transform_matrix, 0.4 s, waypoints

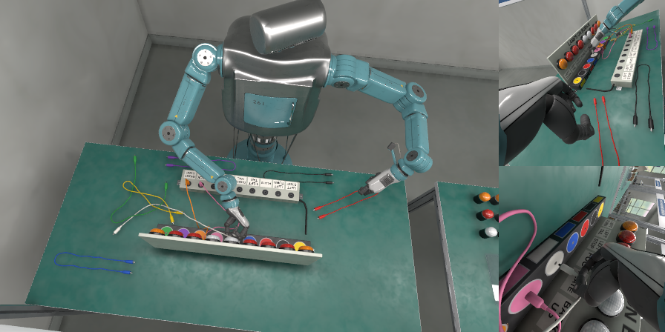R 614 -91 95, 82 -30 -50, 26 96 -13, 0, tips 18 41 107, 19 53 108, 7 45 63. L 371 397 189, -17 -20 -96, -77 64 0, 10, tips 17 -29 106, 17 -65 108, 6 -44 74. Base. Camera 841 -40 1293, -42 -1 -91, -10 99 3
right matrix: -0.514 0.264 0.816 0.614 0.022 0.955 -0.295 -0.091 -0.857 -0.134 -0.497 0.095; gripper: 0.000; thumb: 0.018 0.041 0.107; index: 0.019 0.053 0.108; middle: 0.007 0.045 0.063
left matrix: -0.620 -0.765 -0.171 0.371 -0.738 0.644 -0.201 0.397 0.264 0.001 -0.964 0.189; gripper: 0.010; thumb: 0.017 -0.029 0.106; index: 0.017 -0.065 0.108; middle: 0.006 -0.044 0.074
base: 0.000 0.000 0.000

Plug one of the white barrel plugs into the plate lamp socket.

right matrix: -0.529 0.263 0.807 0.613 -0.009 0.949 -0.315 -0.090 -0.849 -0.174 -0.500 0.085; thumb: 0.019 0.053 0.099; index: 0.022 0.041 0.100; middle: 0.007 0.045 0.062
left middle: 0.006 -0.043 0.074
